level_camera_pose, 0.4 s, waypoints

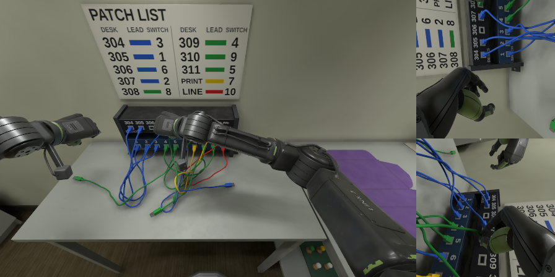R -141 367 451, -5 70 71, -97 -20 13, 0, tips 15 39 124, 17 54 125, 7 44 63, -10 41 56, -22 41 51. L -409 346 388, -55 71 44, -62 1 -78, 16, tips 15 -25 124, 15 -69 125, 6 -43 74, -10 -40 66, -22 -39 59. Base. Head 0 42. Camera 1352, 0 66 75, 100 0 0
R465592363495570571403480513000t500500500i500500500m500500500r500500500l500500500 L398586347445571544438501422016t500500500i500500500m500500500r500500500l500500500 B500500500 E500500

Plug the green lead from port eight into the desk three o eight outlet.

R465592366495570572403480514000t503525489i504476488m500501499r500502499l500501499 L398587347445571544438501422015
